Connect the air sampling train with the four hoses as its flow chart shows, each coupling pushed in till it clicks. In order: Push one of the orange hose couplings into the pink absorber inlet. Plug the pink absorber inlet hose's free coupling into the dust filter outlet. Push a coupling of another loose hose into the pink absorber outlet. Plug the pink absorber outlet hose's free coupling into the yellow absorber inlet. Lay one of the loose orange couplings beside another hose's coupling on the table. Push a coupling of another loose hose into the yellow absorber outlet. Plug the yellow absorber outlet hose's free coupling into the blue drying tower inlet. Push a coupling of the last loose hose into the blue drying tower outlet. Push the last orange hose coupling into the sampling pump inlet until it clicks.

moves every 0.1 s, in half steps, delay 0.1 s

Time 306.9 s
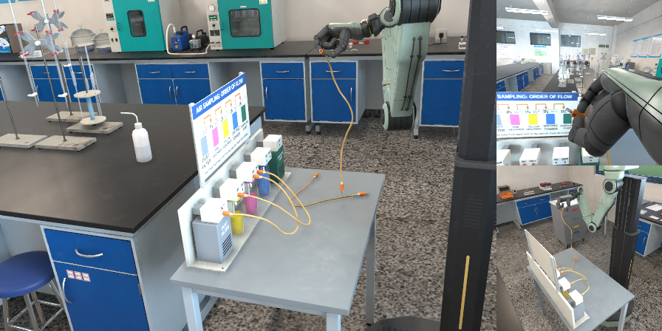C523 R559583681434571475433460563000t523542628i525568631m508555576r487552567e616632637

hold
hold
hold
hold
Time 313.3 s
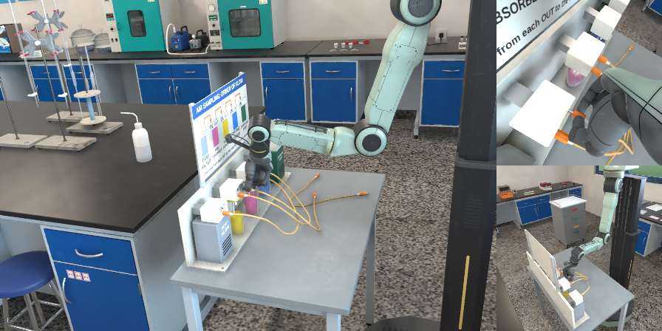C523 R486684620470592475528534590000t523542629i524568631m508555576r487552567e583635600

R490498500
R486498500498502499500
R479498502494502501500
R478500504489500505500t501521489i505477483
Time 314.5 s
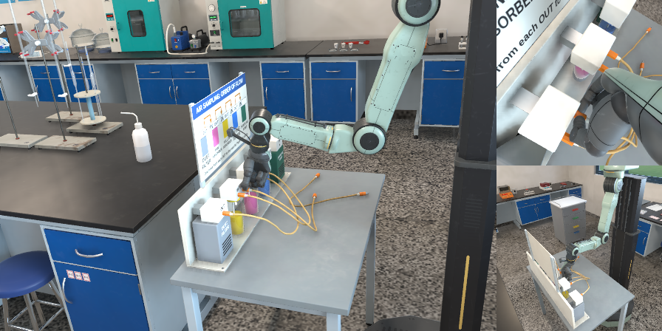C523 R483684620463583458526552581000t522542628i524568631m508555576r487552567e583635603

hold
R503500500498500499500
hold
hold
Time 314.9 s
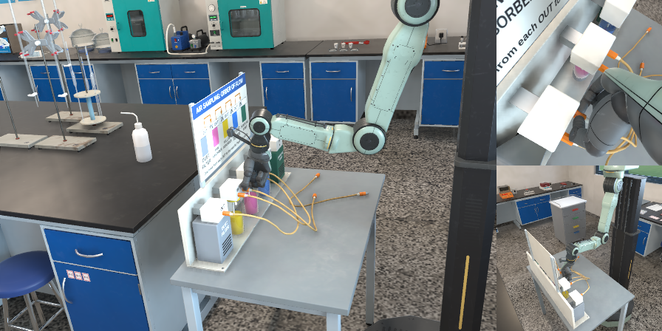C523 R483684620464583458526553581000t522542628i524568631m508555576r487552567e583635603

R501500498t501512494i502488493
R500500500t500500501i500499500
Rt500499500i500501500
hold
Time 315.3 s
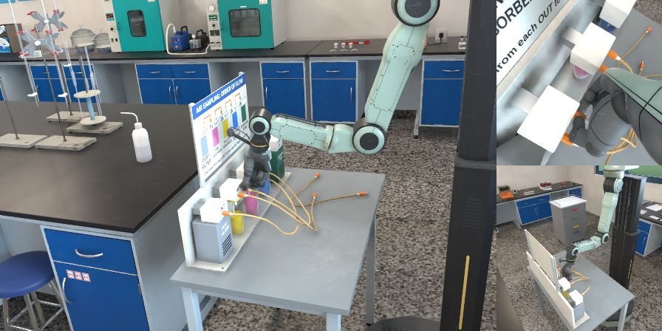C523 R483684620464583458526553581002t522541629i524569631m508555576r487552567e583635604

Rt500499499
Ri500501500
Rt500495500i499505500m500500501r500500501
Rt500491500i498511499m500499506r500498505
Rt500492501i499509499m500499507r500499506
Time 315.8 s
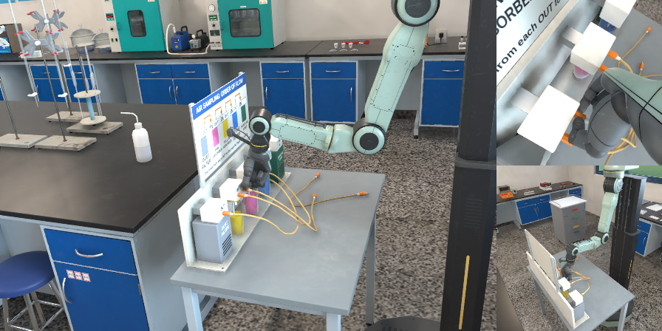C523 R483684620464583457526553581005t522539628i524571631m508555576r487552568e583635604

Rt500497500i499504499m500500507r500499506
R503492502t500501500m500500507r500499506
R512476511t500502500i500499500m500499506r500498505
R528462520500502500500m500499504r500498504
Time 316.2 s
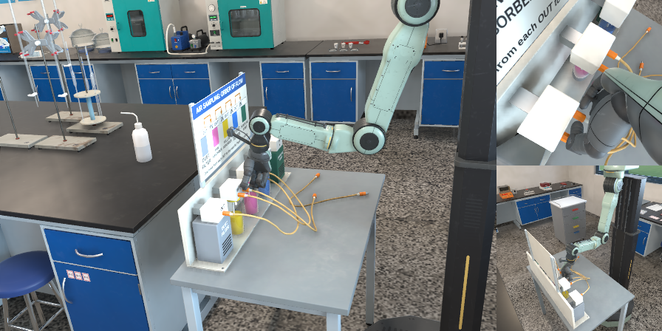C523 R483684620464583458526553581015t522532628i523580630m508554585r487550575e583635604

R546456525503508500500
R561462531504516498500m500500501
R575474536506526495500
R581490538507532493500
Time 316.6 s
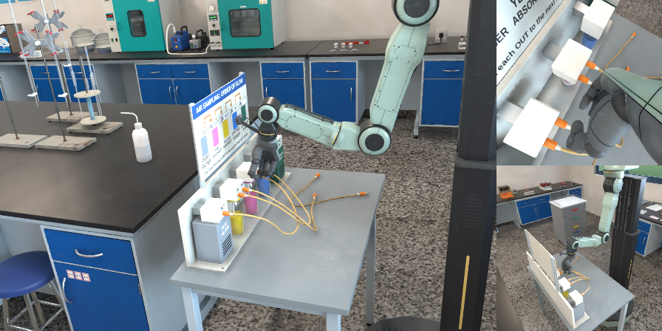C523 R492675626461584461531551580013t522533629i523579630m508552589r487548579e589637604

R578504538507534493500
R573514539509534491500
R565522539509534491500
R557526541509534491500
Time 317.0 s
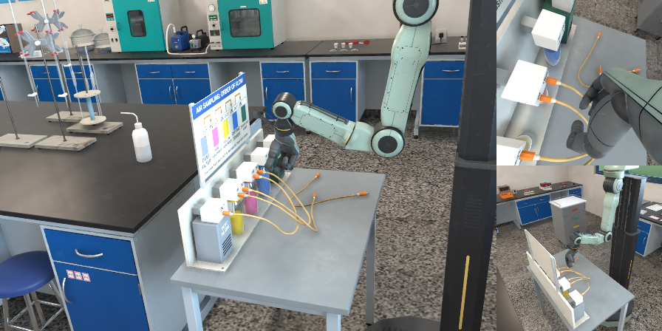C523 R509675636457587477553545572013t522534629i523579630m508552589r487548579e599639602

R551530541507534490500
R544536541507534490500
R540540541507534490500
R537542541506534487500
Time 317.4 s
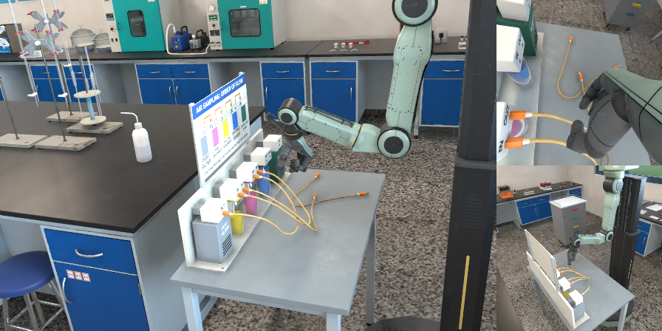C523 R521682645459591492572538558013t522534629i523579630m508552589r487548579e603639602

R534542539506532487500
R531542539506532487500
R529542538505534489500
R529542538504534488500
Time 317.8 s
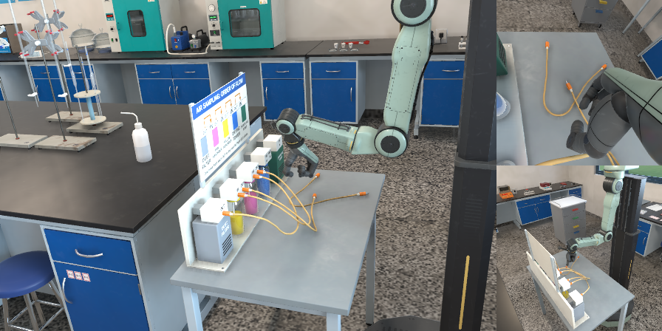C523 R529691655467594506588528539013t522534629i523579630m508552589r487548579e601639603

R531542536505532486500
R530540534505532486500
R530540534503532485500
R530540531503532485500
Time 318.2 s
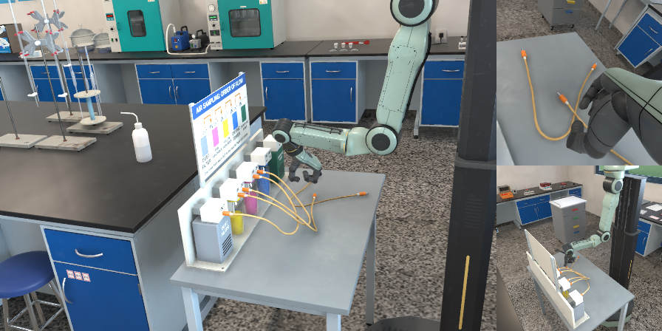C523 R536701664479596516597519516013t522534629i523579630m508552589r487548579e595638607

R530538526503532485500
R528536522500530486500
R524532517498526486500
R517530510498520486500
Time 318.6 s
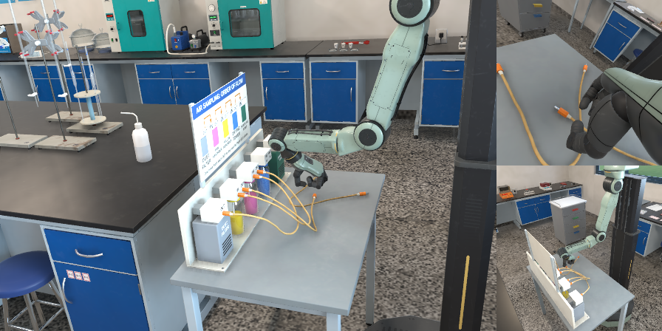C523 R543710670495598521599507492013t522533629i523579630m508552589r487548579e588636614

R510530503499512492500
R506528499498506496500
R504514498
R501502498
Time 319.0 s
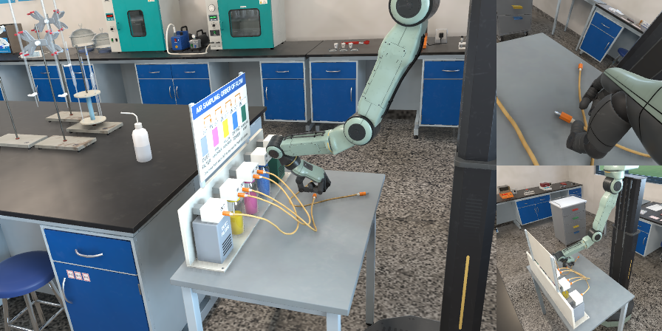C523 R547717672504598520598500481013t522533629i523579630m508552589r487548579e581633618

hold
hold
R507514515503498500500
R510528527
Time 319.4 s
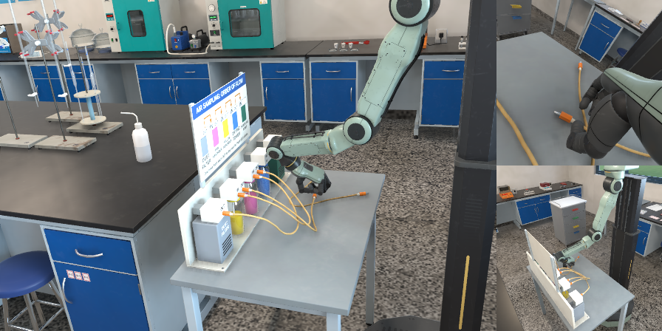C523 R547717671504598519598500481013t522533629i523579630m508552589r487548579e581633619

R508530520503498500500
R501526508t500501500i500499500
R500518500
R500510497t501505498i501495498m500500498r500501498
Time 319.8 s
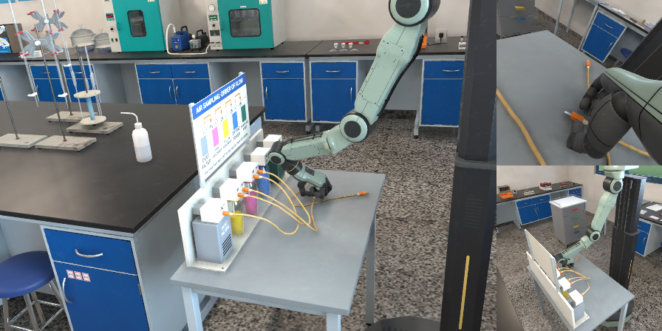C523 R548724676504598521598500482013t522534629i523579630m508552589r487548579e579631621

Rt500501500i500499500m500500501r500500501
Rt500503499i500497499m500500499r500500499
Rt500499501i500500501m500500501r500500501
Rt500502501i500497501
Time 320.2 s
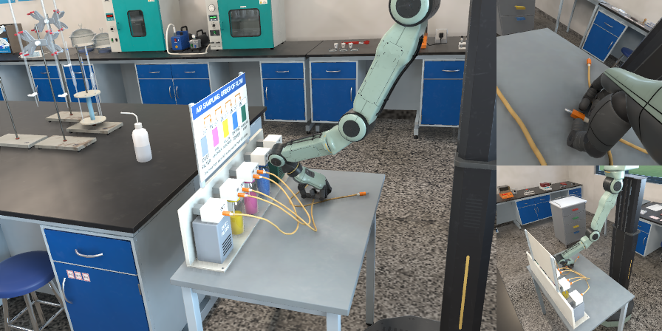C523 R548725675504598522598500482009t522537628i524576630m508552589r487548579e578631622

R500500500t500503501i500496501
Rt500504500i501495500
Ri501495500
Rt500503500i501495500
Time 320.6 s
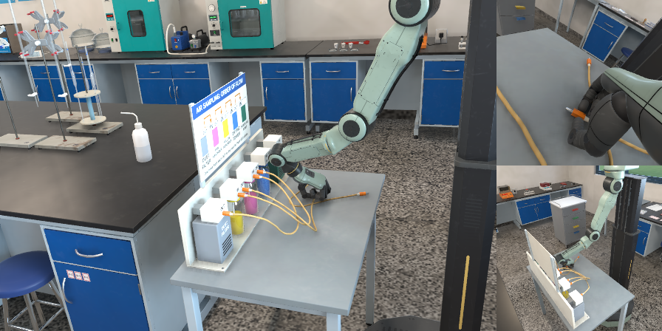C523 R548725675504598522598500482004t522539629i524572631m508552589r487549579e578631622

Rt500503498i500496498m500500499
Rt501512493i502489493m500500497r500500497
Rt503520488i504482487m500500496r500500496
Rt503520488i504481487m500500496
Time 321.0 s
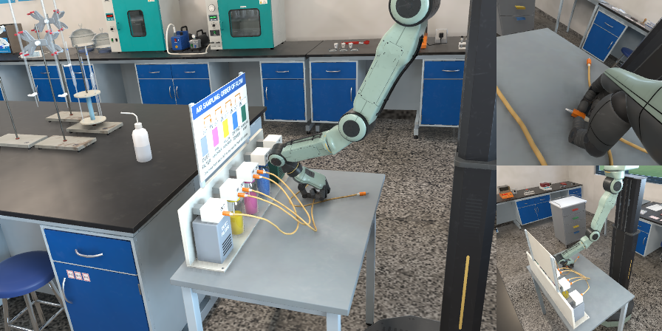C523 R548725675504598522598500482000t522541628i524569630m508552588r487549579e578631622

Rt503521489i504479488m500500496r500500497
Rm500500496r500500497
Rm500500496r500500497
Ri504480487m500500496r500501497
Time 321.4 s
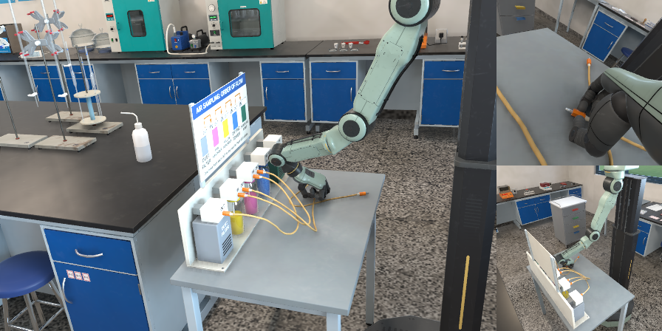C523 R548725675504598522598500482000t522542628i525568630m508552583r487549574e578631622

Rm500500496r500501497
hold
Rm500501498r500501497
R500498500
